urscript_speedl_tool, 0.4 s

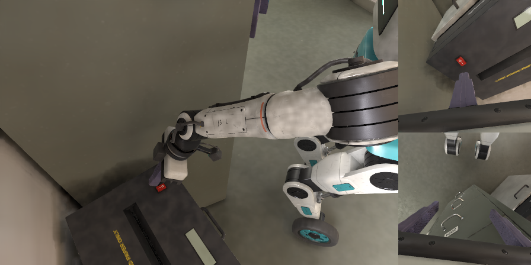R 161 399 713, 0 100 0, -38 0 -92, 128. L -137 632 316, -47 88 -4, 7 0 -100, 0. Camera 1411, -2 80 60, 100 2 0

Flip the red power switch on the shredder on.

speedl(in_tool([0.000, 0.000, 0.000, 0.00, 0.00, 0.00]), a=5) # right
rq_move(0) # right
speedl(in_tool([0.009, 0.003, 0.020, 0.00, 0.00, 0.00]), a=5) # left
rq_move(255) # left
